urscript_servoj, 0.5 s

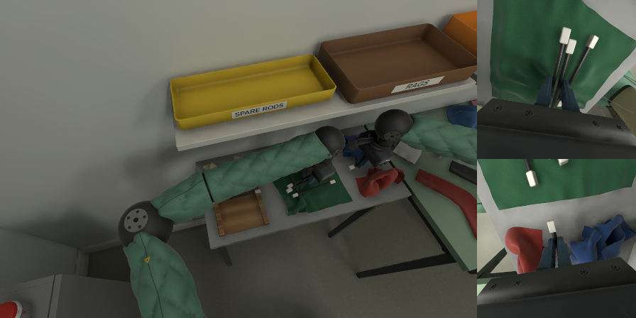R joints 92 56 -90 112 91 -91 -42, 725 -282 50, 0 0 -100, 99 13 0, 7. L joints 90 21 -88 102 90 -92 7, 716 -84 45, 0 1 -100, -96 -28 0, 19. Torso joints 451. Base. Camera 417 211 748, 52 -9 -85, -21 -98 -3
servoj([1.6086, 0.9776, -1.5671, 1.9503, 1.5927, -1.5939, -0.7306]) # right
rq_move(240) # right
servoj([1.5702, 0.3696, -1.5319, 1.7780, 1.5652, -1.6123, 0.1179]) # left
rq_move(211) # left
set_torso([0.451])
set_base([0.000, 0.000, 0.0000])

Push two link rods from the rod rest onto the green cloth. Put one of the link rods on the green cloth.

rq_move(244) # right
servoj([1.5588, 0.3465, -1.5332, 1.7829, 1.5520, -1.6040, -0.0081]) # left
rq_move(217) # left
set_base([0.000, 0.000, -0.0001])
